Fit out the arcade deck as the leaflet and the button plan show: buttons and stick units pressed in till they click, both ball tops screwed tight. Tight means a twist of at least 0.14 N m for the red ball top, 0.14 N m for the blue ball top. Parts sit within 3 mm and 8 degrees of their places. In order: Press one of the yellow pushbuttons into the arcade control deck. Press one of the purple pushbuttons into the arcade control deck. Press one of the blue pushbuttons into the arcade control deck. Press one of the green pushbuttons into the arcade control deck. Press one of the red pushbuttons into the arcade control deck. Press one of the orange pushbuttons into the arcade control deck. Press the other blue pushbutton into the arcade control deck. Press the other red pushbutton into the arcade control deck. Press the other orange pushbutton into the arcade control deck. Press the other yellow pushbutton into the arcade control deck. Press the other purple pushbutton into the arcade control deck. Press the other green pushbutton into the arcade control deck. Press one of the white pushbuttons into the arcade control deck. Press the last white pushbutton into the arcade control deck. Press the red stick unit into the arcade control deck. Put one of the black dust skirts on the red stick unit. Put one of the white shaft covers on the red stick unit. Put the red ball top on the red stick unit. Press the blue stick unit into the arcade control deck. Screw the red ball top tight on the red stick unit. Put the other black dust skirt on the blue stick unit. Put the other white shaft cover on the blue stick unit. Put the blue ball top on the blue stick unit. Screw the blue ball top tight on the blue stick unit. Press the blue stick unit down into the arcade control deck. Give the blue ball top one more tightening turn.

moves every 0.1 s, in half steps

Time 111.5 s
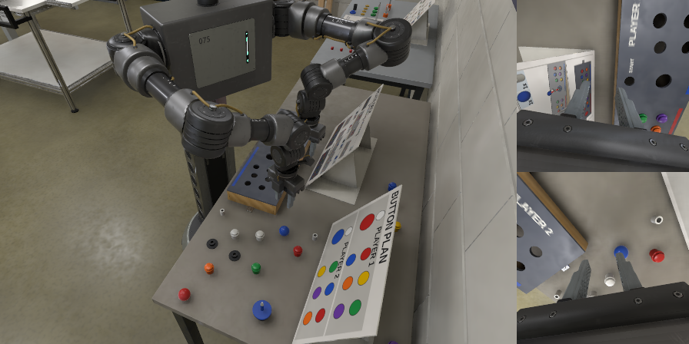C545 R518702415500600500570500428040e471607388 L539693465500600500419500559040e592597473

hold
hold
hold
R504500485 L504480498
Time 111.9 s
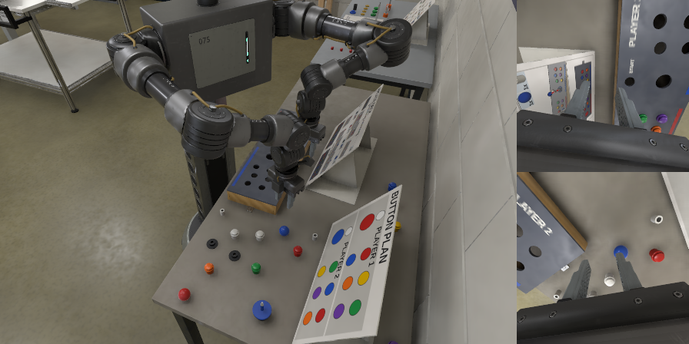C545 R518702415500600500570500428040e471607388 L539693465500600500419500559040e592597473

R511504465 L509456490
R520508436 L520426476
R527512418 L532408464
R530516406 L543398454
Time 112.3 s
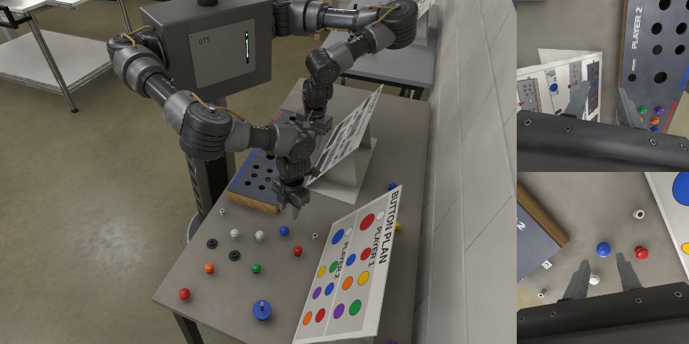C545 R522704403500600501570500428040e470608387 L543679460501600500420501559040e594585477

R533522402 L550398449
R529528408 L555400447e510418552
R529534422 L562404448e502422549
R518534446 L574412454e497420552
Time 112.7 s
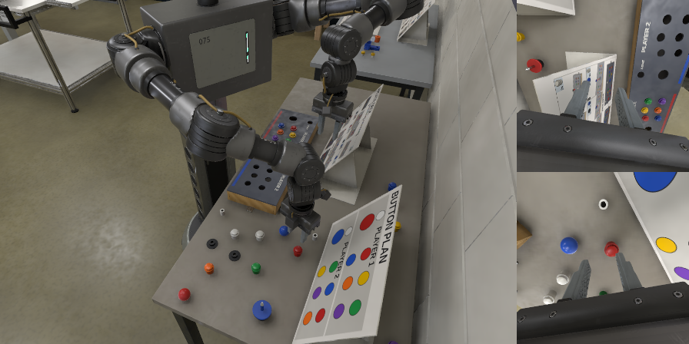C545 R528710386500600501570501428040e473611390 L554660450500600500420500559040e596570487

R510532469 L586422462e499434553
R503520488 L600434473e507456556
L610446486e515478554
L619464497e519492553
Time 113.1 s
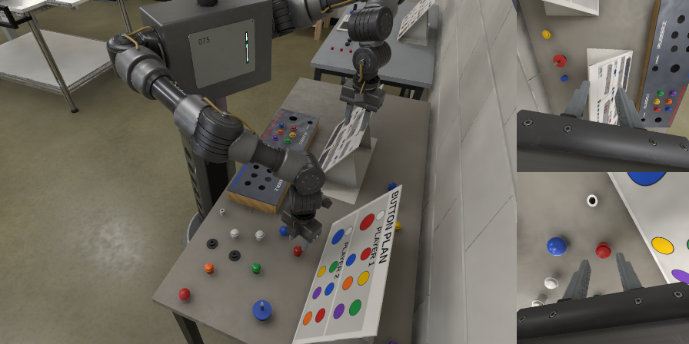C545 R528713384500600500570500428040e475614393 L573648446500600500420500560040e597560498

L625476506e519500548
L626492512e520508544
L624504517e519514538
L616528520e519524527
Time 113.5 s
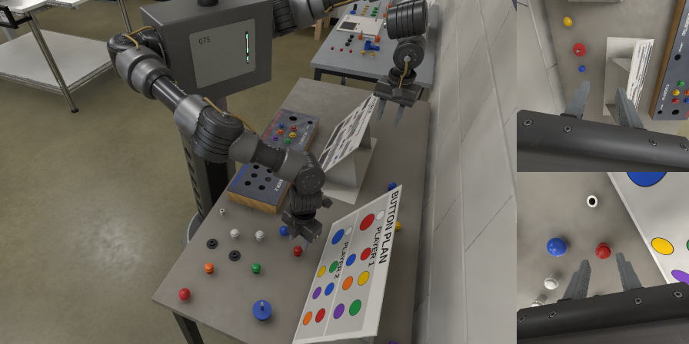C545 R529713384500600500570500428040e475614392 L597647448500600500420500560040e601561506

L607552520
L593578518
L578596513
L561612510
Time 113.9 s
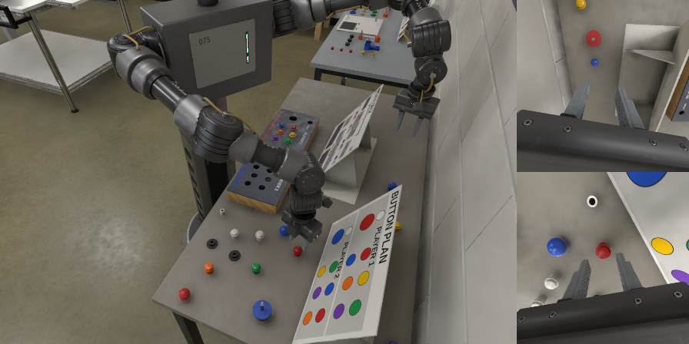C545 R529713384500600500570500428040e475614392 L615661451500600500420500559040e605570508

L547618507
L533624505e517586488
L526626504e515598489
L517628503500500500500e510598487
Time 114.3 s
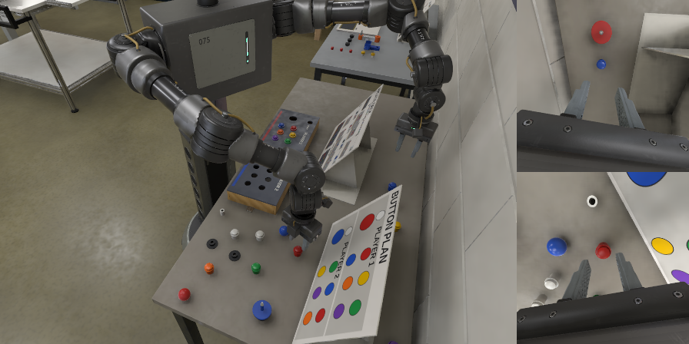C545 R529713384500600500570500428040e475614392 L621684452500600500420500559040e608585506

L512630503e504588481
L506624499
L504612498
L499590498
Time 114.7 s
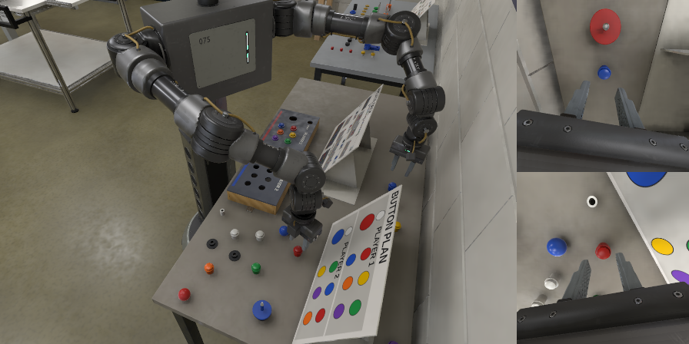C545 R529713384500600500570500428040e475614392 L623707452500600501420499559040e608601501

L497562499
L497534499
hold
hold
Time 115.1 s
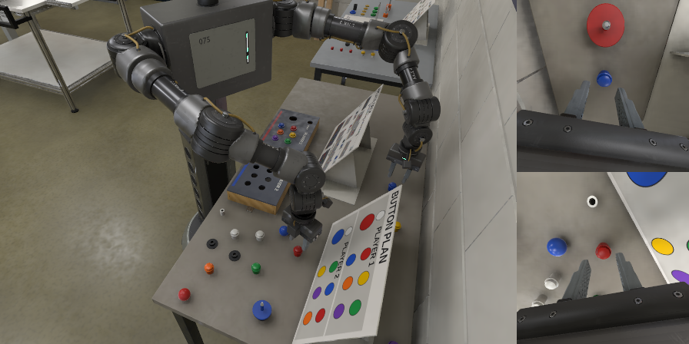C545 R529713384500600500570500428040e475614393 L623713452500600500420500559040e607607500

hold
hold
L498520501
L497540503
L495548504
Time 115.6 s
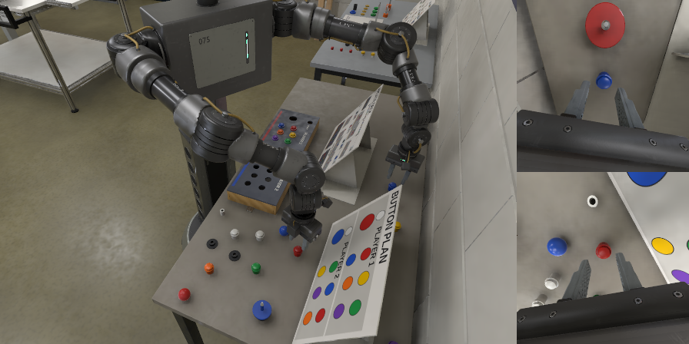C545 R528713384500600500570500428040e475614393 L623716452500600500420500559040e606609499

L498536501
L498522501
L498510501
L498504501
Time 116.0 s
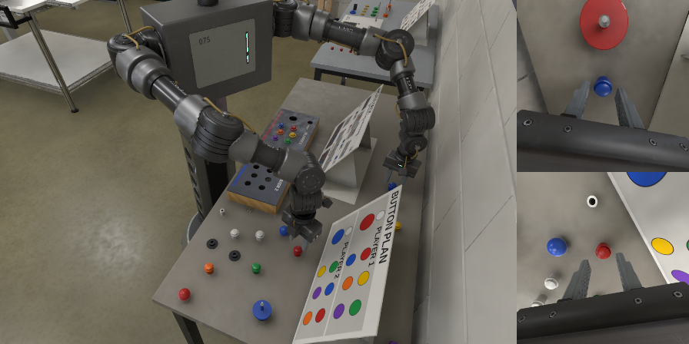C545 R529713384500600500570500428040e475614393 L622721453500600500420500559040e605613498

hold
hold
L499500498500500500460
hold
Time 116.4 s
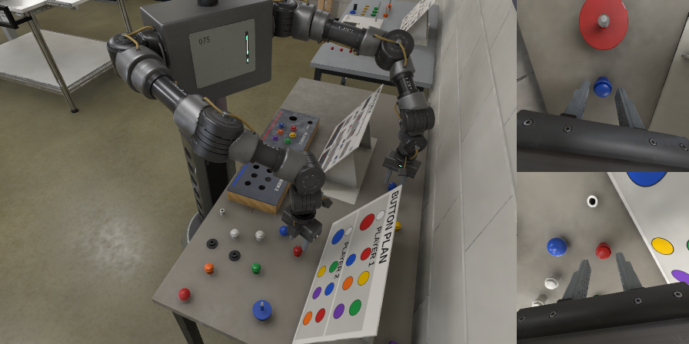C545 R529713384500600500570500428040e475614393 L622722453500600500420500559039e605613498

hold
hold
hold
hold
R503520501 L500478500500504500500
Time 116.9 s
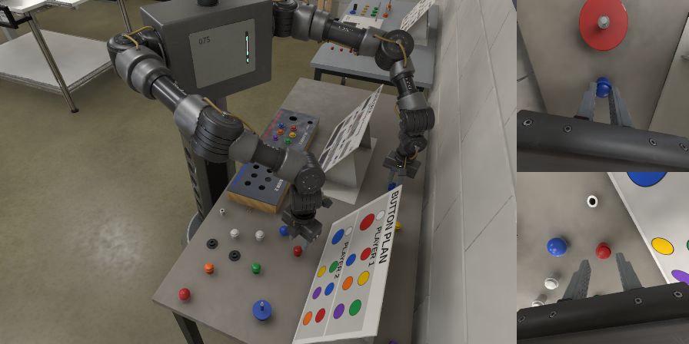C545 R529713384500600500570500428040e475614393 L622722453500600500420500559020e605613498

R503540501 L500450500500508500500
R501546502 L500414500500510500500
R499534498 L499390503500510500500e517418523
R500520500 L496376502500510500500
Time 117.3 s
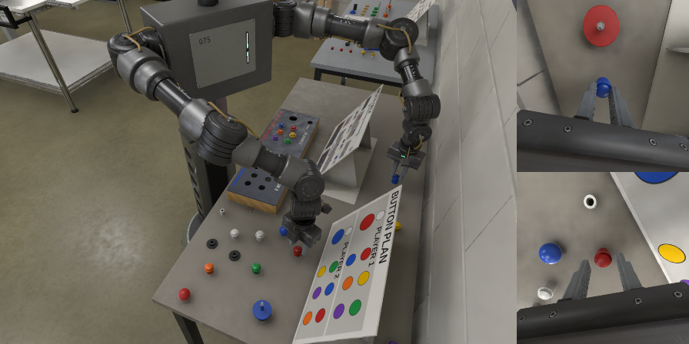C545 R529720384500600500570500428040e477620396 L622708452500600499423501564020e608604502

R500512500500500500460 L493370503500512500500
L490368502501512502500
L490368502503510501500
L487370501503510501500
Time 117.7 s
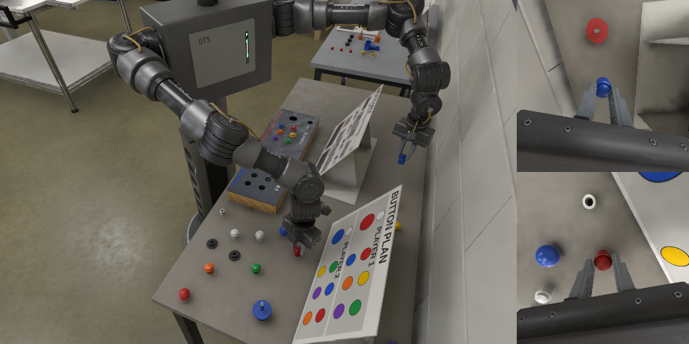C545 R529722384500600501570500428022e477621397 L621684453500600499428501569020e609588507

L486368502502512499500e491422519
L479368503500512500500e487418519
L473370503501510502500e483420516
L463374506501510502500e476412515
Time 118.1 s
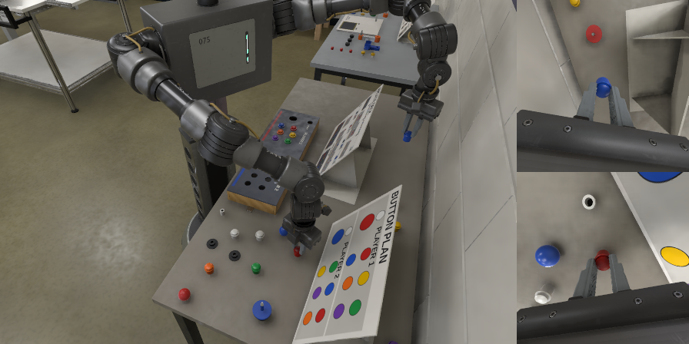C545 R529722384500600501570500428020e477621397 L618659453501600499433501574020e607573512

L452380506501510502500e468404516
L434394510502512499500e464408518
L412416513502512499500e471432519
L391456516503512501500e484460518
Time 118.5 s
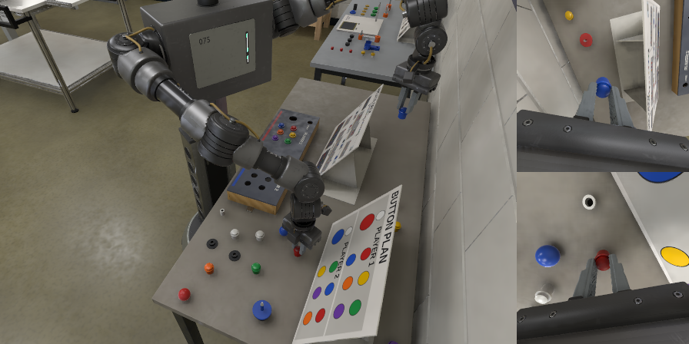C545 R529722384500600501570500428020e477621397 L606639455501600500439501579020e601557516

L381494518501510502500e495486509
R500500500 L381532518501510502500e502504495
L385554516501510502500e504514481
L390572514501512502500e503522462
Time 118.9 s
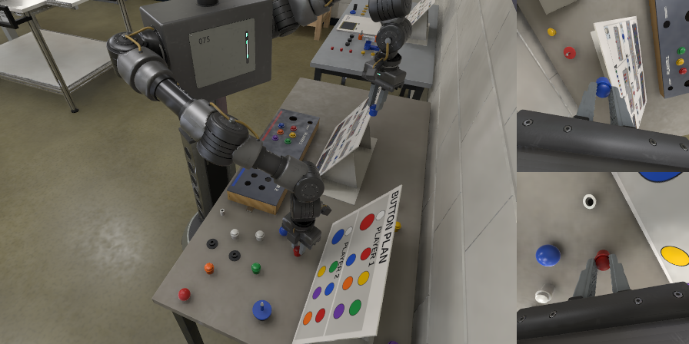C545 R529722384500600500570500428020e477621397 L584642459501600500444501583020e600556515

L394582512501512502500
L400590512499512503500
L409596512499510503500
L418602512499510503500
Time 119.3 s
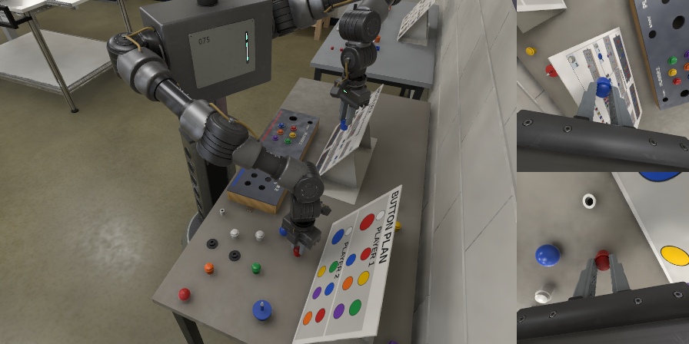C545 R529722384500600500570500428020e477621397 L565658461501600500451501587020e601563504

L422606513501512502500
L423608510500512500500
L427606508500512500500
L430606509498510501500
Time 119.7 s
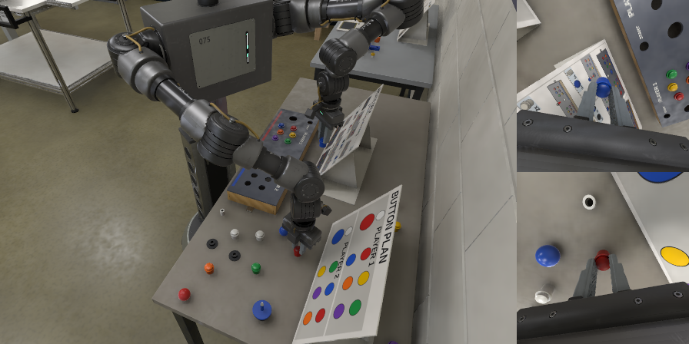C545 R529722384500600500570500428020e477621397 L551678463501600500458500591020e598578486

L437602511498510501500
L448594510500510500500
L461580506500512500500
L476560504500510500500
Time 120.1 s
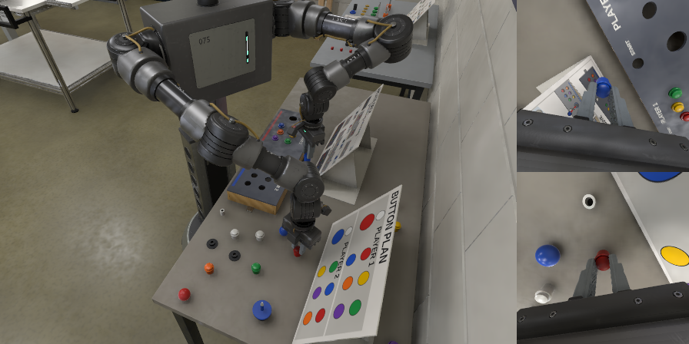C545 R529722384500600500570500428020e477621397 L541696465500600500464500593020e592596473

L486542502498506501500
L494524501
L498510501500502500500
hold
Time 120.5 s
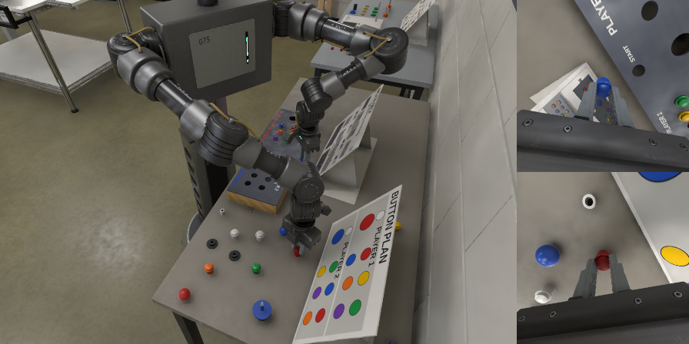C545 R529722384500600500570500428020e477621397 L539702465500600500467500594020e591602472

hold
hold
R498480501
R496460506
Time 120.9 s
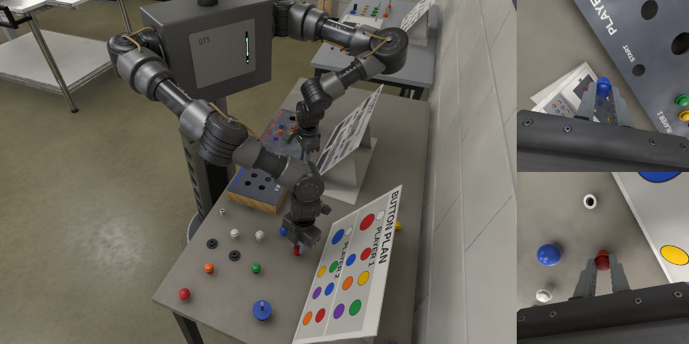C545 R529720384500600500570500428020e477621396 L539702465500600500467500594020e591602472

R488434523e478442461
R477422547500500500500
R466424570
R458434587
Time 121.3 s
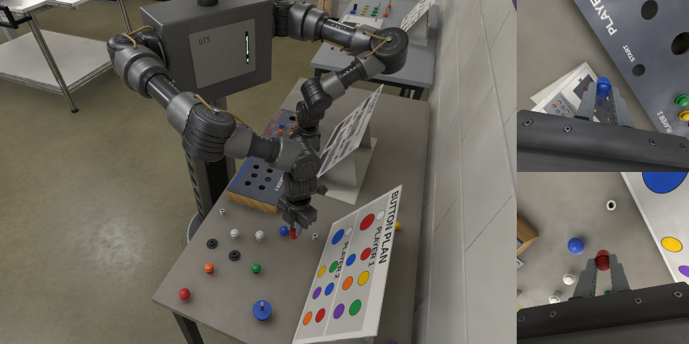C545 R524706393501600500570499428020e471610388 L539702465500600500467500594020e591602472

R452450598
R450462603
R448472609e496486495
R447476607e509476505
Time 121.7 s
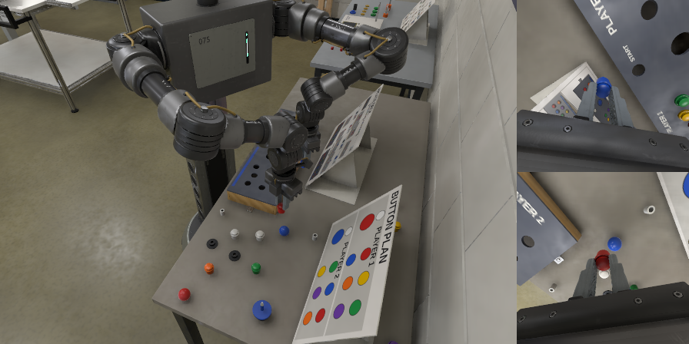C545 R515699413501600499570499428020e467606385 L539702465500600500467500594020e591602472

R448480609e519470513
R446488610e527486521
R449498606e535500530
R453508600e543492538
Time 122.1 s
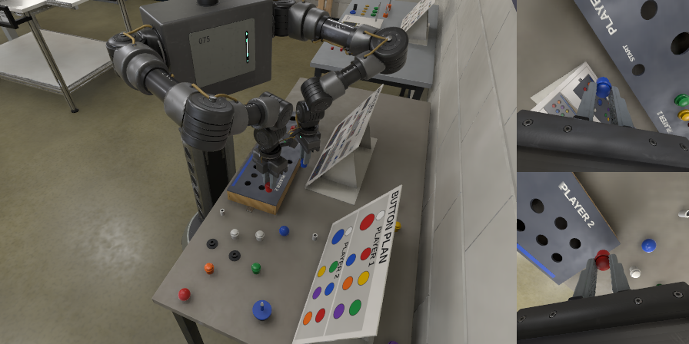C545 R506697433501600500570499428020e472602388 L539702465500600500467500594020e591602472

R462524581e541504539
R471534559e533520534
R481538537
R489534516
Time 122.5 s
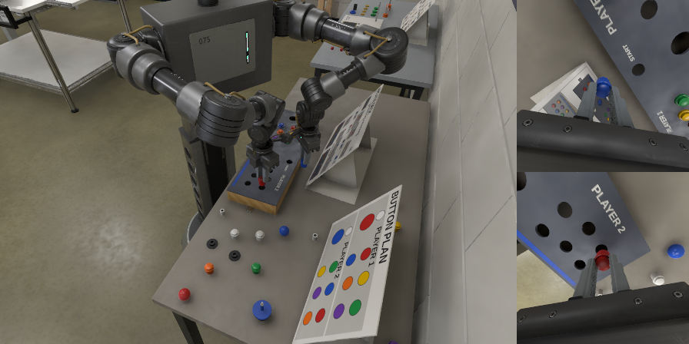C545 R501703443500600500570500428020e478605394 L539702465500600500467500594020e591602472

R495520504
hold
R500500500
hold
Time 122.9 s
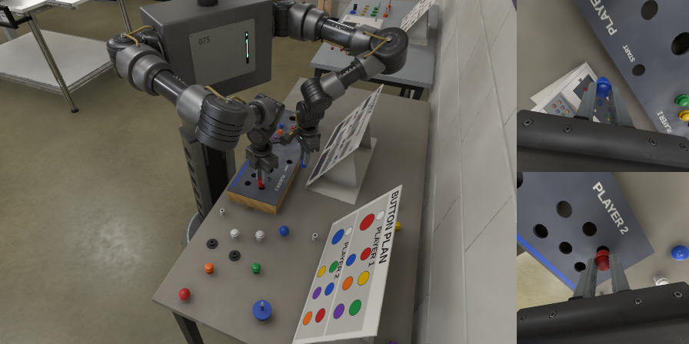C545 R500705443500600500570500428020e478607395 L539702465500600500467500594020e591602472

hold
R501500502
R501502502
hold
R501502502
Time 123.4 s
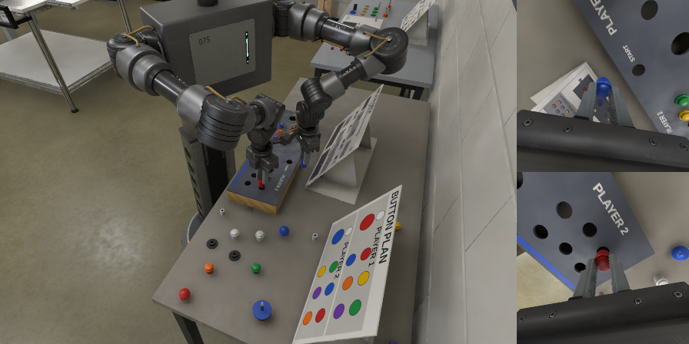C545 R501705443500600500570500428020e478608395 L539702465500600500467500594020e591602472

hold
hold
hold
R500510500
R500520500
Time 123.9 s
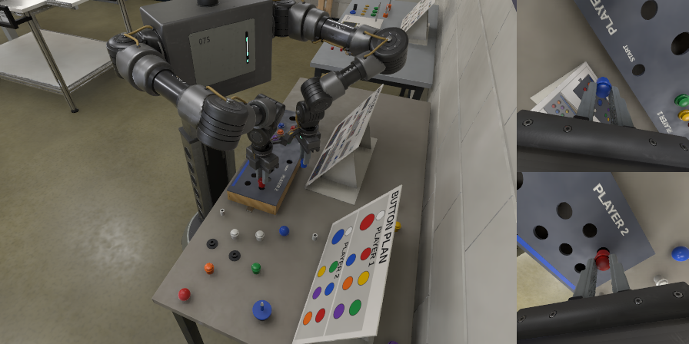C545 R501706444500600500570500428020e478608395 L539702465500600500467500594020e591602472

R500526500
R500526500
R500526500
R498526501
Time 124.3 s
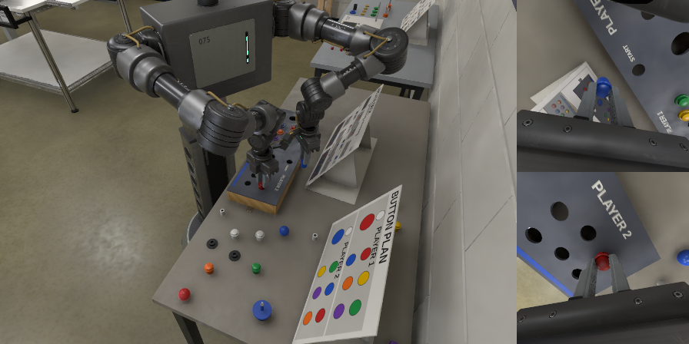C545 R501711444500600500570500428020e478612395 L539702465500600500467500594020e591602472

R500520500
R500512500
R500508500
hold
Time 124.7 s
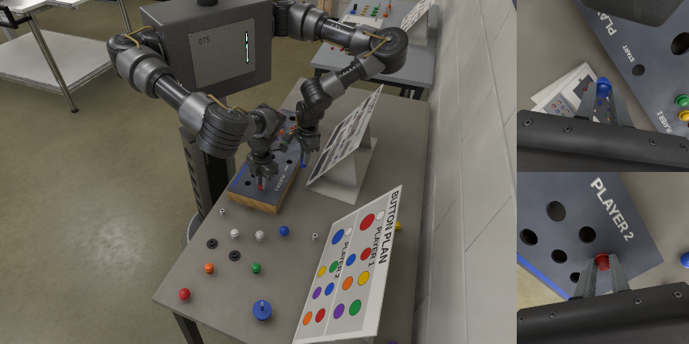C545 R501713444500600500570500428020e478614396 L539702465500600500467500594020e591602472

hold
R500500500
R500496500
R500494500
hold
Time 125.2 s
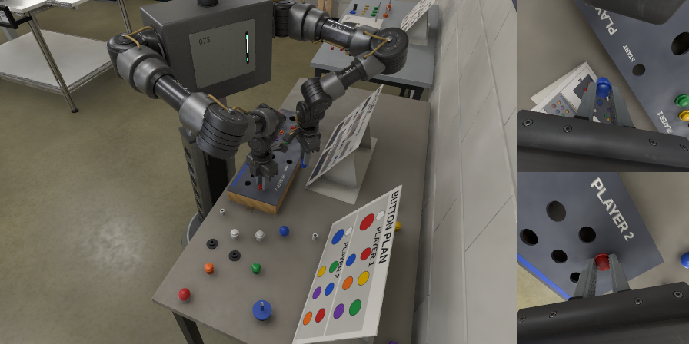C545 R501713444500600500570500428020e478614395 L539702465500600500467500594020e591602472

hold
R500494500500500500514
R500494500500500500512
hold
hold
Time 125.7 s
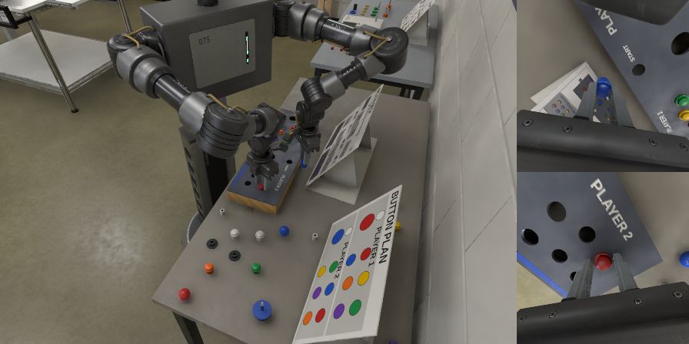C545 R501712443500600500570500428032e478614395 L539702465500600500467500594020e591602472

hold
hold
R498492496500500500508
R494474492
R483460471 L493490499
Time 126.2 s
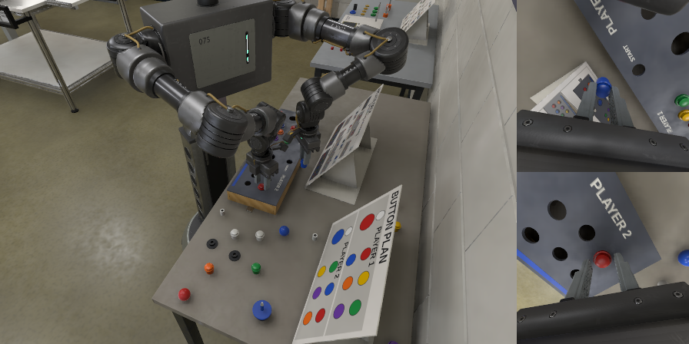C545 R500710443500600500570500428040e477612395 L539702465500600500467500594020e591602472

R467460440 L480474494500504500500e481474478
R451470410e429458433 L452468482500506500500e458468449
R441480393 L417472467500506500500e420474419
R438488385 L391486457500506500500
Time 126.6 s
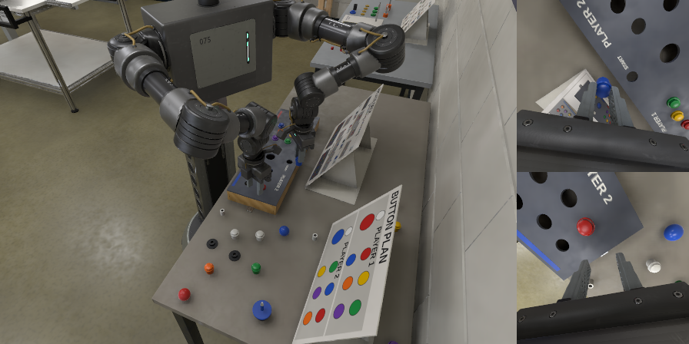C545 R493704429500600500570500428040e465604383 L532697462500600500470500595020e584597464

R436494386 L381500454500508500500
R439496387 L393516460500508500500
R440500389 L412528469500506500500
R442502390 L438536479500506500500
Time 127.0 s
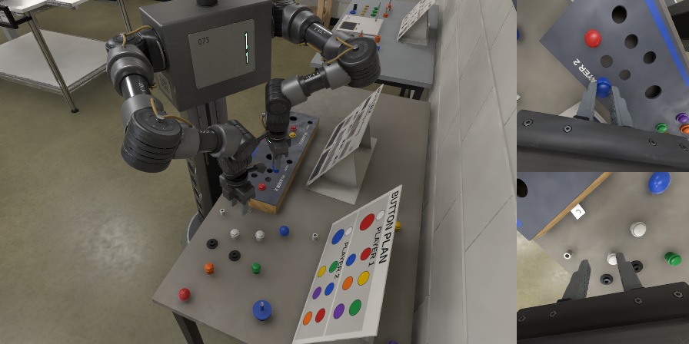C545 R481703407500600500570500428040e443602371 L511700455501600500474500597020e563601449

R441504388e398482469 L466536487
R441508386498500501500e404484475 L486528493
R441512388 L497514499
R444518394
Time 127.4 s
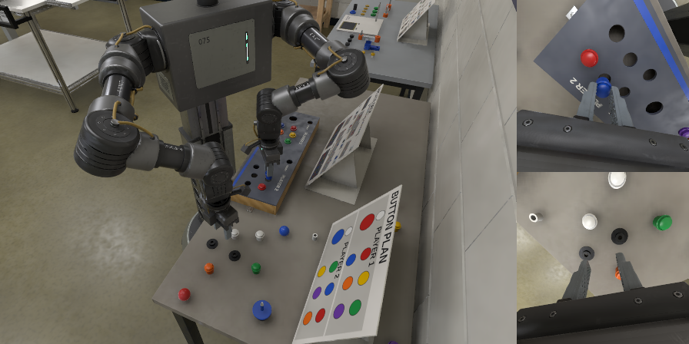C545 R470705385500600500570500428040e424599366 L506705453500600500476500597020e559606447

R445526402e422524493
R456532421e444534497
R470536448
R488530473 L500500500
